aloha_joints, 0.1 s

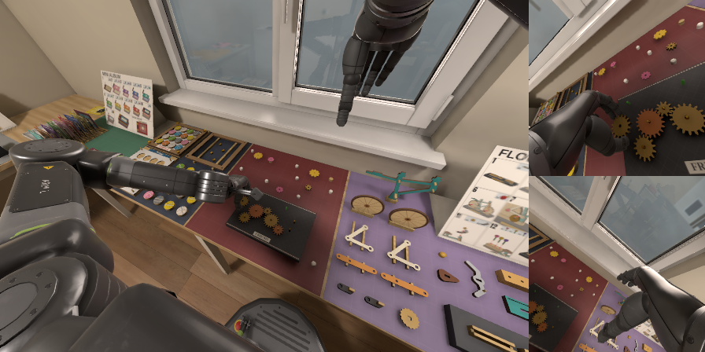R joints 116 9 -65 93 75 -113 77, 436 28 432, 0 0 -100, 100 0 0, 96, tips 15 -12 123, 21 106 124, 4 106 125, -13 107 122, -28 104 102. L joints 86 69 -106 135 32 -72 90, 397 263 62, 0 0 -100, -98 -18 0, 41, tips 15 -16 124, 24 -73 125, 6 -72 125, -10 -41 60, -21 -40 55. Torso joints 250. Camera 106 35 575, 61 29 -74, 40 -92 -3
[1.507, 1.201, -1.850, 2.350, 0.564, -1.258, 1.577, 0.43, 0.015, -0.016, 0.124, 0.024, -0.073, 0.125, 0.006, -0.072, 0.125, -0.010, -0.041, 0.060, -0.021, -0.040, 0.055, 2.020, 0.165, -1.132, 1.629, 1.303, -1.965, 1.350, 1.00, 0.015, -0.012, 0.123, 0.021, 0.106, 0.124, 0.004, 0.106, 0.125, -0.013, 0.107, 0.122, -0.028, 0.104, 0.102, 0.250]

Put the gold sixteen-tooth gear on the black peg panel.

[1.495, 0.979, -1.829, 2.377, 0.590, -1.502, 1.801, 0.27, 0.015, -0.022, 0.124, 0.023, -0.069, 0.125, 0.006, -0.070, 0.124, -0.010, -0.041, 0.061, -0.021, -0.040, 0.055, 2.018, 0.165, -1.133, 1.630, 1.302, -1.964, 1.351, 1.00, 0.015, -0.012, 0.123, 0.021, 0.106, 0.124, 0.004, 0.106, 0.125, -0.013, 0.107, 0.122, -0.028, 0.104, 0.102, 0.250]
